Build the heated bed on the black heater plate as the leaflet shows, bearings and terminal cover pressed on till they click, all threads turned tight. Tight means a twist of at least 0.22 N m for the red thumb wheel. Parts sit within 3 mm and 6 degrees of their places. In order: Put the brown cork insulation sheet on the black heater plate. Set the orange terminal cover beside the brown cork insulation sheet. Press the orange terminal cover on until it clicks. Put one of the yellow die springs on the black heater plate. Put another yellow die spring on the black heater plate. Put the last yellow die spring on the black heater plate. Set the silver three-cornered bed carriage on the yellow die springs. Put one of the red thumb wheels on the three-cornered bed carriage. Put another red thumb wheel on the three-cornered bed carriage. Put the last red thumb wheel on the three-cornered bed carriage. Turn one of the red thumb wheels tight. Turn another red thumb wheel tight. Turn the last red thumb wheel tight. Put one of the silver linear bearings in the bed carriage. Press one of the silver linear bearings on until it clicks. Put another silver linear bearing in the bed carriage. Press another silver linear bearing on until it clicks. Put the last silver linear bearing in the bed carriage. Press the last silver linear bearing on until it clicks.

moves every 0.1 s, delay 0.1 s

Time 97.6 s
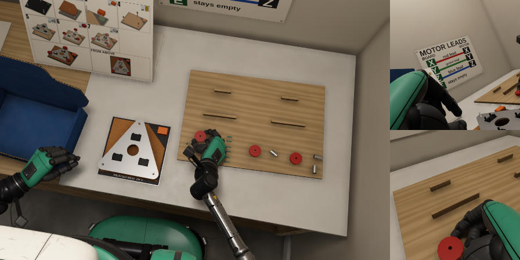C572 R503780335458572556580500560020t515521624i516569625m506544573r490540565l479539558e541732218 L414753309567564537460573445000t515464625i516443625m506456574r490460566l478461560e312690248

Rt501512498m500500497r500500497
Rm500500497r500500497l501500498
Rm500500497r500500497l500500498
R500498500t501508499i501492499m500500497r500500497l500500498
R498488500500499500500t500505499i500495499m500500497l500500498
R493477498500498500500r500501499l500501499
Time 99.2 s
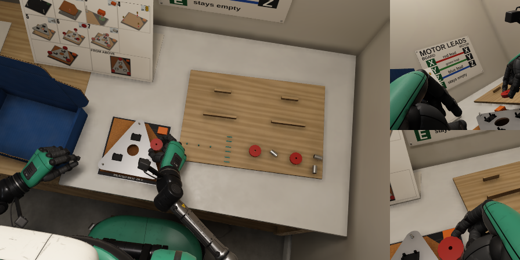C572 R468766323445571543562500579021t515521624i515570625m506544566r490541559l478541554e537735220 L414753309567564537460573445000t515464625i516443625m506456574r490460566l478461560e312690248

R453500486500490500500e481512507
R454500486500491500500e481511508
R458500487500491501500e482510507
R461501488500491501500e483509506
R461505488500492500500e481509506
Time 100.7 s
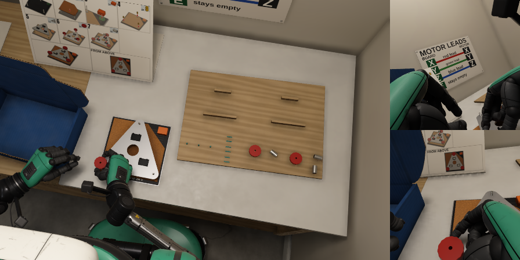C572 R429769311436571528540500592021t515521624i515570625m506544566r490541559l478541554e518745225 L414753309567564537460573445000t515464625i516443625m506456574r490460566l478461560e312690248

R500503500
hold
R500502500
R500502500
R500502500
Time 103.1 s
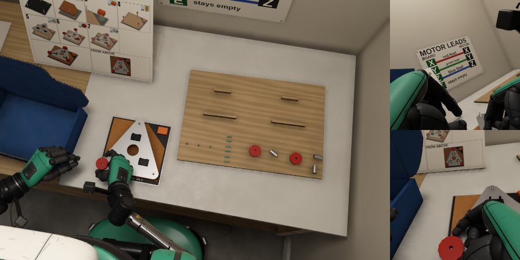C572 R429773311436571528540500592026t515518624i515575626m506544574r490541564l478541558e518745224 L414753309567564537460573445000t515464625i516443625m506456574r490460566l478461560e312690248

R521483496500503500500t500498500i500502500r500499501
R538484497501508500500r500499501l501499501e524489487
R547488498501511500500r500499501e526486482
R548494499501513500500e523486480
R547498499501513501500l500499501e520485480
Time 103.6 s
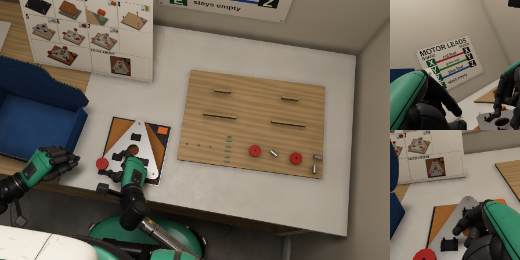C572 R443766310439571534548499588029t515517624i515577626m506544574r490540565l479540559e527741219 L414753309567564537460573445000t515464625i516443625m506456574r490460566l478461560e312690248

R549500500501513501500e521483480
R551501500501514500500e521481481
R552501500501514500500e521480483
R552501499501513500500e520479484
R551500499501513500500e519478486
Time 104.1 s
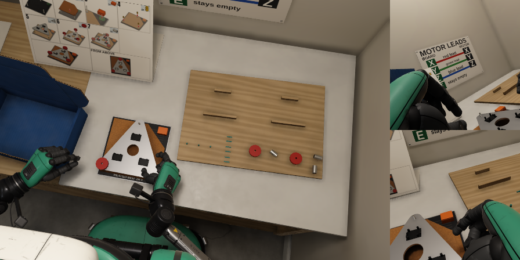C572 R470766310448570549568499574029t515517624i515577626m506544574r490540566l478539560e539731209 L414753309567564537460573445000t515464625i516443625m506456574r490460566l478461560e312690248

R551500500501514500500e517478488
R552500500501514500500e515478489
R552501500501514500500e514479490
R552501500501514500500e513479491
R552500500501514500500e511480492
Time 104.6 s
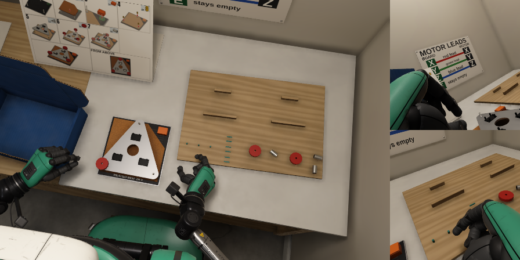C572 R497766310460568561583498556029t515516624i515577626m506544574r490540566l478539560e548719202 L414753309567564537460573445000t515464625i516443625m506456574r490460566l478461560e312690248

R552500500501513500500e509482492
R551501499501513500500e506485493
R551500499501514500500
R551500500501514501500e494499486
R550500500501514501500e489506484
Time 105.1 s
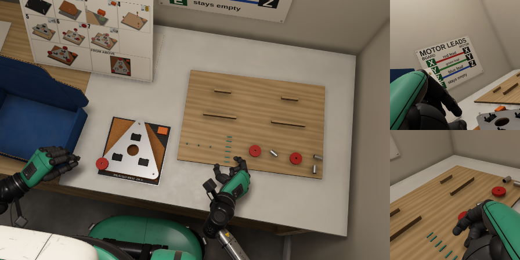C572 R525766310475567570594498534029t515516624i515577626m506544574r490540566l478539560e553709198 L414753309567564537460573445000t515464625i516443625m506456574r490460566l478461560e312690248

R550500499501513500500e485511485
R551500499501513500500
R550501500501514500500
R547501501501514500500e499505503
R544502501501513500500e501504506
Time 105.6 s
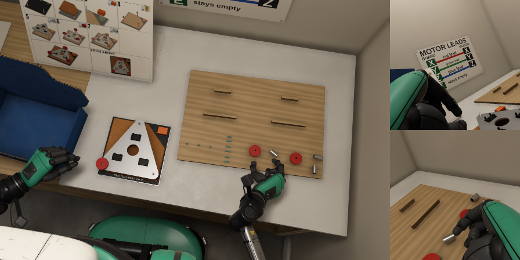C572 R552766311492565575599499511029t515516624i515577626m506544574r490540566l478539560e548713192 L414753309567564537460573445000t515464625i516443625m506456574r490460566l478461560e312690248

R543505500501512500500e500505507
R540509500501511500500e499508508
R534516500500510500500e495514509
R522516499500507500500e492516507
R509508500e494510503
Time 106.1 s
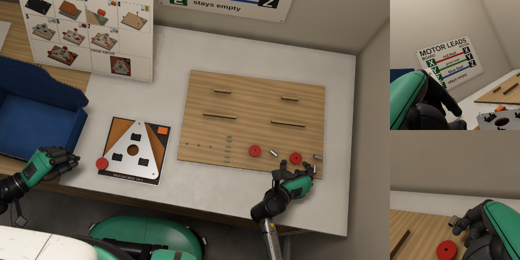C572 R575771311508564576600500490029t515516624i515577626m506544574r490540566l478539560e547717196 L414753309567564537460573445000t515464625i516443625m506456574r490460566l478461560e312690248

R501502500500501500500
hold
hold
R500504508
R501509515
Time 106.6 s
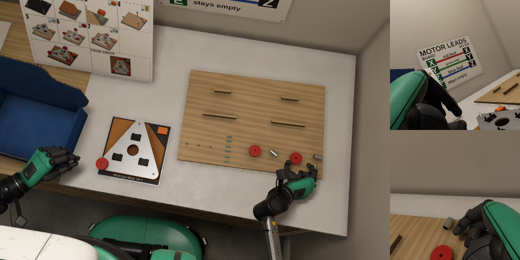C572 R577773311510564576599500487029t515516624i515577626m506544574r490540566l478539560e545720197 L414753309567564537460573445000t515464625i516443625m506456574r490460566l478461560e312690248

R501511515
R500511510
R500509505
R500508501e499502504
R500506499
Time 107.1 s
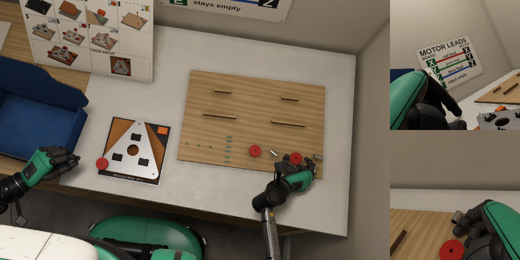C572 R578778317510564576599500487029t515516624i515577626m506544574r490540566l478539560e544725203 L414753309567564537460573445000t515464625i516443625m506456574r490460566l478461560e312690248

R500504499
hold
hold
Rt500503500i500496500
Rt500505500i500494500
Ri500494500
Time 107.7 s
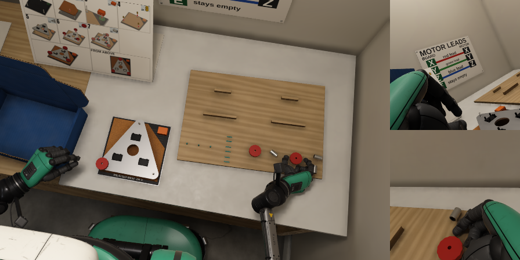C572 R578780317510564576599500487029t515517624i515577626m506544574r490540566l478539560e544725203 L414753309567564537460573445000t515464625i516443625m506456574r490460566l478461560e312690248

Rt499504500i500494500
Rt499504500i500494500
Rt500504500i500498500
Rt500504499i501495499
Rt500508498i501491497m500500497r500501498l501501498
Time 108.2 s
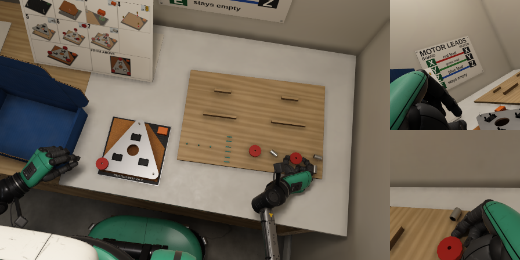C572 R578780317510564576599500487021t515521625i515571626m506544574r490540566l478539560e544725203 L414753309567564537460573445000t515464625i516443625m506456574r490460566l478461560e312690248

Rt500506499i501492498r500500497
Rt500505499i500495499m500500497l501500497
Rm500500497r500500497l500500498
Rm500500497r500500497l500500498
Rm500500497l500501498
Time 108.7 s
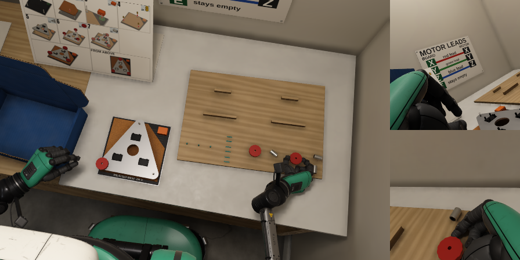C572 R578780317510564576599500487021t515521624i515570625m507544569r490540562l479539556e544725203 L414753309567564537460573445000t515464625i516443625m506456574r490460566l478461560e312690248

R499498500
R497487501500499500500r499501499l500501499
R493476502500497500500
R479471505500492500500e511484493
R465472508500488500500e512483494
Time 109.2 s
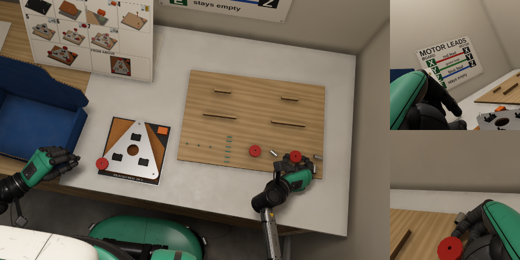C572 R575773317508564576600500490021t515521624i515570625m507544568r490541560l478541555e545723202 L414753309567564537460573445000t515464625i516443625m506456574r490460566l478461560e312690248

R460480509500486500500t500506499i501494499m500500499r500501499e509487497
R461490510500485500500t500507499i501493499l500500499e506492499
R458497511500485500500t500508499i501492499m500501498r500501498l500500498e504496502
R455500511500485500500t501507499i501493499e502499505
R453499512500485500500t501505499i501495499m500500499e502501507
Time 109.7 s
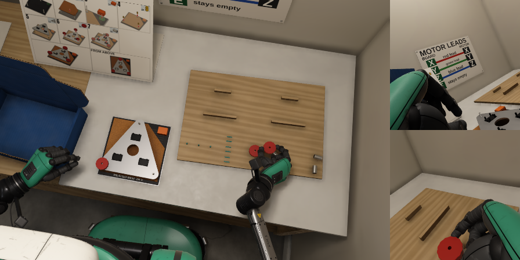C572 R552766322488564576599500516021t515522624i515569626m507544566r490542559l478541553e549717201 L414753309567564537460573445000t515464625i516443625m506456574r490460566l478461560e312690248

R451499512500484500500l501500500e501503509
R451500511500485500500t500506499i501494499m500500501r500500501e501505511
R451500512500485501500t500508499i501493499m499500500r500501500e500506512
R452500512500485501500t500509498i501492498m500500499r500500499l500501499e499508514
R452500512500485500500t501510498i501490497m500500498r500501498e498509515
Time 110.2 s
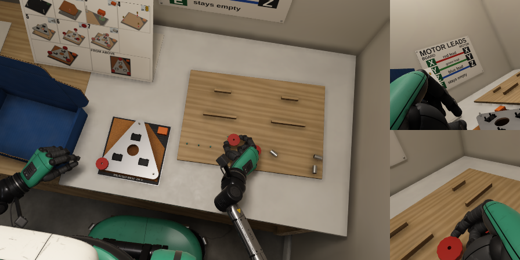C572 R526766328468564569591500542021t515522624i515569626m506544566r490542558l479541553e549720206 L414753309567564537460573445000t515464625i516443625m506456574r490460566l478461560e312690248

R451500512500485500500t501511498i501489497m500501498e496510517
R451499512500485501500l500500499e495511518
R452499512500485501500r500500499e494511520
R452500512500485500500m500500499e493512522
R452499513500485500500e492511524
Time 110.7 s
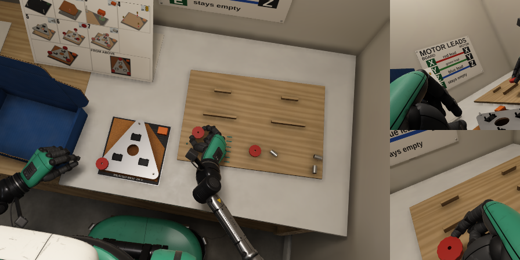C572 R499766334450564558576500565021t516522624i515569625m506545564r490543556l478542551e547726216 L414753309567564537460573445000t515464625i516443625m506456574r490460566l478461560e312690248

R451500513500485500500e491511525
R451499512500485501500e490510527
R452500512500485500500e489508528
R456500512500485500500
R459500511500485500500
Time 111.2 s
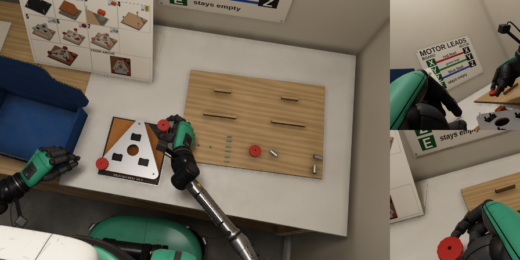C572 R472766340436564543555500583021t516522624i515569625m506545563r490543556l478541551e541732230 L414753309567564537460573445000t515464625i516443625m506456574r490460566l478461560e312690248

R459506511500486501500
R461509510500489501500
R475507506500493500500
R491502502
hold
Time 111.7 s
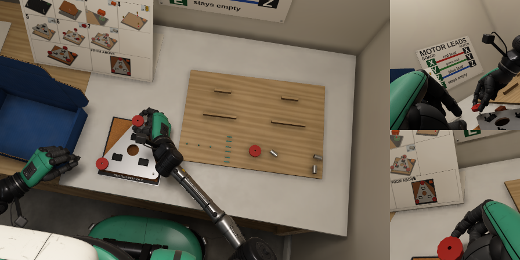C572 R455769344429564530538500592021t516522624i515569625m506545563r490543556l478541551e534735242 L414753309567564537460573445000t515464625i516443625m506456574r490460566l478461560e312690248

Rt501508499i501493499
Rt500505499i500496499m500500501r500500501
Rm500499502l501500501
R500501501m500499503r500499502l501499502
R500503501r500499502
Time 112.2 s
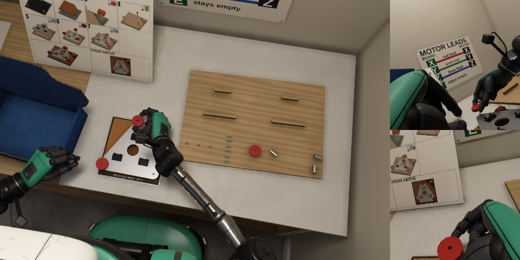C572 R455769344429564530538500592021t516521624i515570625m506544564r490543557l478541552e534735242 L414753309567564537460573445000t515464625i516443625m506456574r490460566l478461560e312690248

R500504500
R501503499
R500502500
R500502500
R500502500
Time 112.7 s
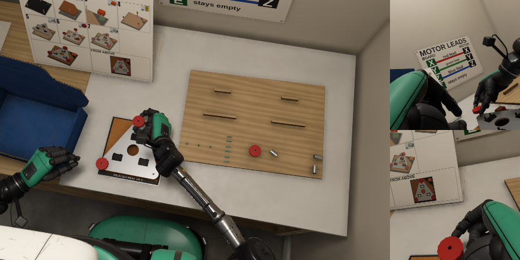C572 R455771344429564530538500592021t516521624i515570625m506544566r490542559l479540553e534735242 L414753309567564537460573445000t515464625i516443625m506456574r490460566l478461560e312690248

R500502500
R500502500
R500503500
R500504500
R500505500
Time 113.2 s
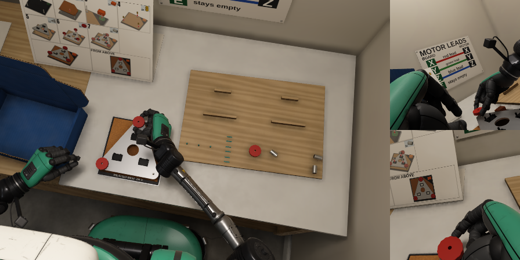C572 R455773344429564530538500592021t516521624i515570625m506544566r490542559l479540553e533735242 L414753309567564537460573445000t515464625i516443625m506456574r490460566l478461560e312690248

R500504500t500502500i501497500
Rt500501500i500501500
Rt500499500
Rt500499500i500502500
Rt500498500i500502500
Ri500502500
hold
Ri500502500m500500502r500500502l500500502
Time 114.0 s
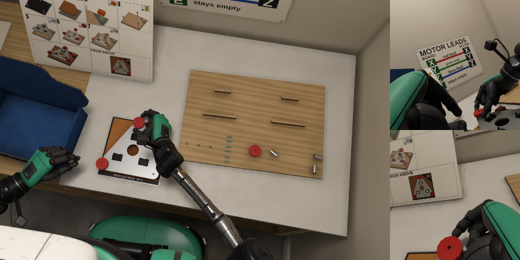C572 R455774344429564530538500592025t516519624i515573625m506544566r490542559l479540553e533736241 L414753309567564537460573445000t515464625i516443625m506456574r490460566l478461560e312690248

Rm500499505
Rt499500500m500500506
Ri500501500m500500505r500500502l500500502
Rm500500504
Rm500500502r500500502
R504496498r500500502l500500502
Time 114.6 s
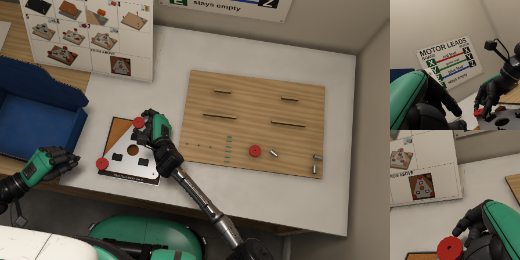C572 R455774344429564530538500592026t515518624i515575625m506543573r490542562l478540556e533736241 L414753309567564537460573445000t515464625i516443625m506456574r490460566l478461560e312690248

R511489495m500500501e515491498
R524487492500502500500t500498500i500502500r500500502
R538492489499505499500l501500501
R546497487499507499500r500499501
R548499486499508499500r500499501
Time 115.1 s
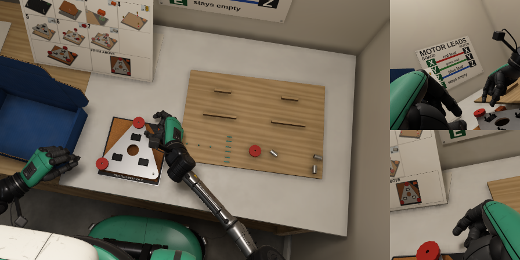C572 R467770340431565533543500590028t515517624i515577625m506543574r490542565l478540558e540731237 L414753309567564537460573445000t515464625i516443625m506456574r490460566l478461560e312690248

R548499486499508499500l500499501e523479476
R549499487499508499500r500499501
R549500487499508499500
R549501487499508499500
R549500487499508498500
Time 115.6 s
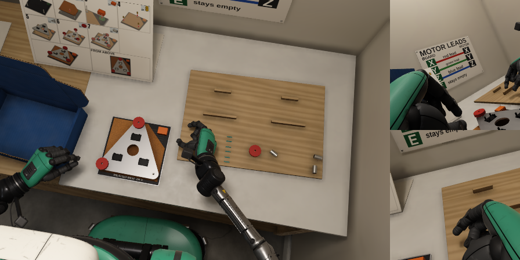C572 R493770333438567541556501583029t515517624i515577625m506543574r490540566l478539559e552720224 L414753309567564537460573445000t515464625i516443625m506456574r490460566l478461560e312690248

R548499486499508498500e515472483
R549500486499508499500e514470485
R549500487499508499500
R549500487499508499500
R549500487499508499500
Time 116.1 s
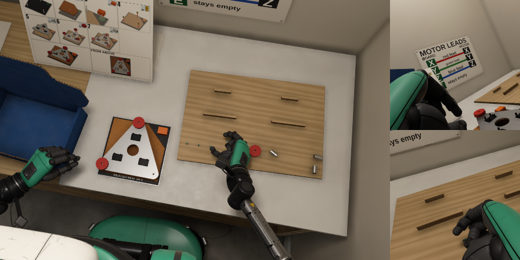C572 R520770327446569548567501574029t515517624i515577625m506543574r490540566l478539559e559706214 L414753309567564537460573445000t515464625i516443625m506456574r490460566l478461560e312690248

R546500487499508498500
R542500488499508498500
R541504488499508499500e500491488
R542508488499508499500
R534508491499506499500
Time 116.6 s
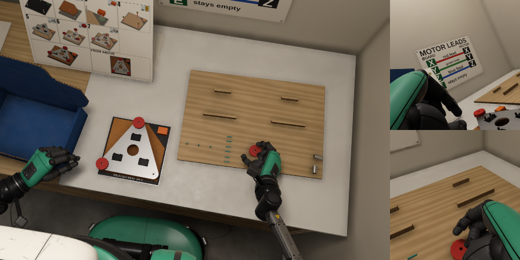C572 R543771320455571554577501564029t515517624i515577625m506543574r490540566l478539559e561697207 L414753309567564537460573445000t515464625i516443625m506456574r490460566l478461560e312690248

R517505495
R504501499
hold
hold
hold
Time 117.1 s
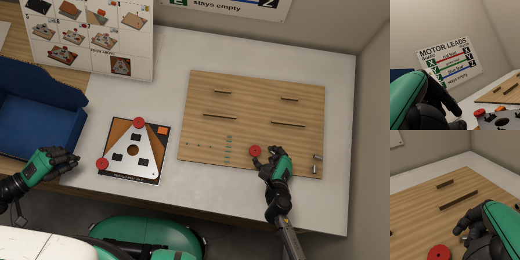C572 R550773319457572555580501561029t515517624i515577625m506543574r490540566l478539559e560697204 L414753309567564537460573445000t515464625i516443625m506456574r490460566l478461560e312690248

R494505506
R489510511
R490511512
R493511508
R496510504
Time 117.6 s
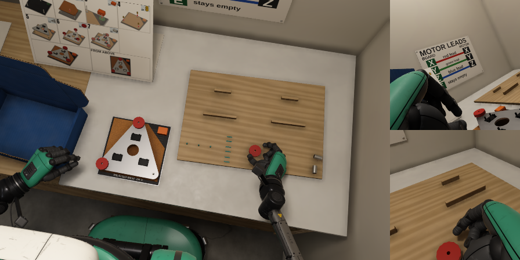C572 R547777323458572555580500561029t515517624i515577625m506543574r490540566l478539559e560701208 L414753309567564537460573445000t515464625i516443625m506456574r490460566l478461560e312690248

R498508501
R500506499
R500504499
hold
hold
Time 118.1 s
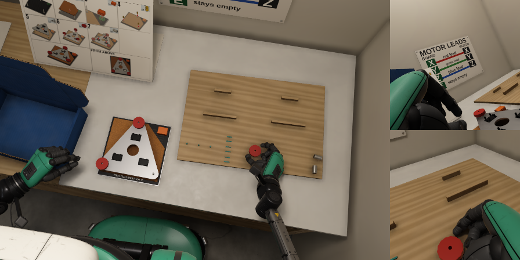C572 R546780323458572555580500561029t515517624i515577625m506543574r490540566l478539559e558706209 L414753309567564537460573445000t515464625i516443625m506456574r490460566l478461560e312690248

Rt500503500i500497500
Rt500505500i500495500
hold
Rt499504500i500495500
Rt499504500i500495500
hold
Rt499500500i500499500
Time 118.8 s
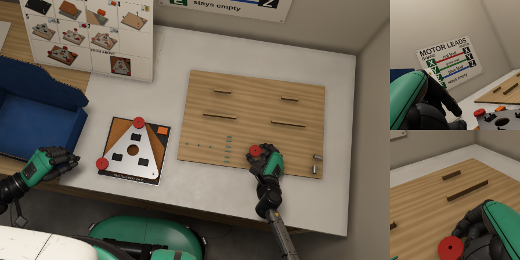C572 R546780323458572555580500561021t516521625i515571625m506543574r490540566l478539559e558706209 L414753309567564537460573445000t515464625i516443625m506456574r490460566l478461560e312690248

Rt500504499i501496499m500500499r500500499
Rt500509498i501491498m500500497r500500497l501500498
Rt500510498i501491498
Rt500506499i500495499m500500497r500500497l501500497
Rt499504499i500497499m500500497r500500497
Rm500500497r500500497l500500498
Rm500500497r500501498l500501498
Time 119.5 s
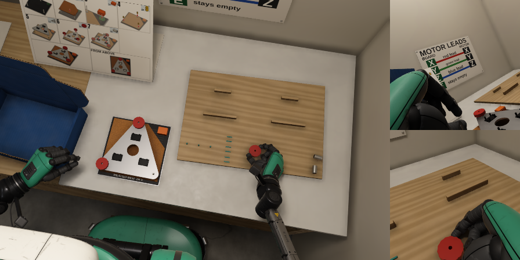C572 R546780323458572555580500561020t516522624i515570625m506543570r490540562l479539556e558706208 L414753309567564537460573445000t515464625i516443625m506456574r490460566l478461560e312690248

Ri501496500
R500498500
R498487500500498500500
R493476499500497500500e511473503
R479471495500493500500t501505500i500495499r499501499
R464472492500489500500i500494499m500501499l500500499
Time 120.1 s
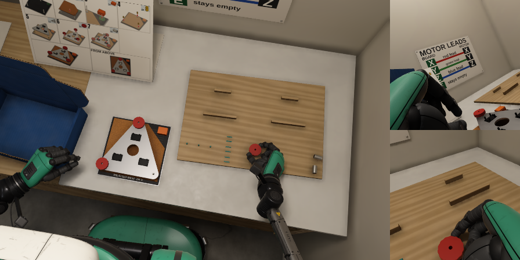C572 R545775323457572554578500562020t515522624i516570625m506543567r491541560l479540555e561700209 L414753309567564537460573445000t515464625i516443625m506456574r490460566l478461560e312690248

R458481491500486500500t501507499i500493498
R460490492500486500500t501508498i501492498m500501498r500501498l500501498
R459496491500486500500t501509498i501491498m500500498r500501498
R455499490500487500500t501505499i501495499m500500498e502498507
R453500490500487501500m500499500e503498511
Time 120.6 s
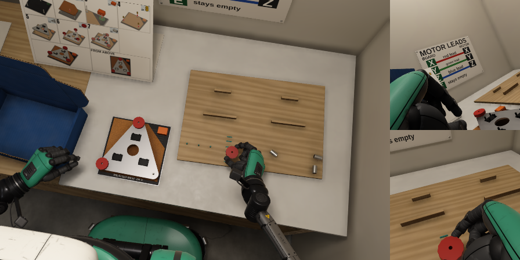C572 R524767317446572543562500578020t515522624i515569625m506544565r490542558l478541553e563692209 L414753309567564537460573445000t515464625i516443625m506456574r490460566l478461560e312690248

R452500490500487501500m500500501r500500501l500499501
R451500489500486500500t500506499
R451499489500486500500t500507499i500493499
R451499490500486500500t501509499i501492499m500500499r500500499l501501499
R452500490500487501500i501491498m500501498r500501498
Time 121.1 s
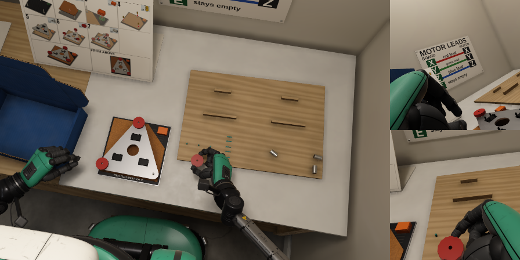C572 R498767311437572529541500591020t516522624i515570625m506544566r490542559l478540553e563694215 L414753309567564537460573445000t515464625i516443625m506456574r490460566l478461560e312690248

R455500490500487501500t501511498i502489498l500501498
R459501491500487500500t500511498m500501498r500501498
R459505491500487500500
R460509491500489500500
R474507494500494500500
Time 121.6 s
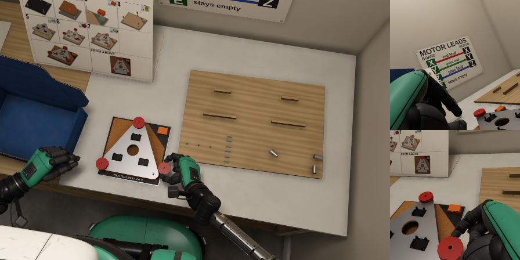C572 R474768305432572513519500598020t516522624i515569625m506545563r490543556l478542551e560706219 L414753309567564537460573445000t515464625i516443625m506456574r490460566l478461560e312690248

hold
Rt501509498i501491498
Rt500506499i500494499
Rt500504499i500496499m500499502r500499501l501500501
Rm500499503r500499502l501499502
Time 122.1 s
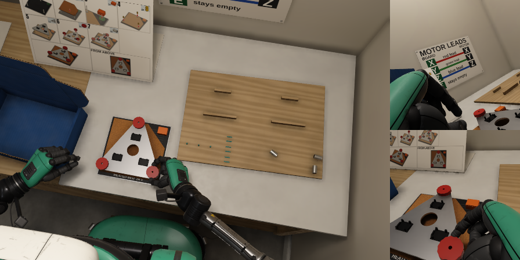C572 R468769304431572509514500599021t515522624i515570625m506545563r490543556l478542551e558711220 L414753309567564537460573445000t515464625i516443625m506456574r490460566l478461560e312690248

R500501500t501505499
R500502500r500500502
R500503500
R500503500
R500503500
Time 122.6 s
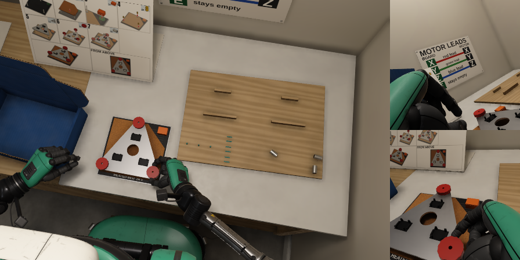C572 R467770304431572509514500599021t516522624i515570625m506544566r490542559l479541553e557711220 L414753309567564537460573445000t515464625i516443625m506456574r490460566l478461560e312690248

hold
R500502499
hold
R500502500
R500503500
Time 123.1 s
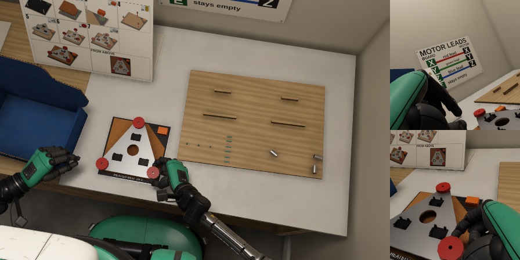C572 R467771303431572509514500599021t516522624i515570625m506544566r490542559l479541553e557712220 L414753309567564537460573445000t515464625i516443625m506456574r490460566l478461560e312690248

R500504500
R500505500
R500504500t500502500i501497500
Rt499500500i500499500
Rt500499500i500501500
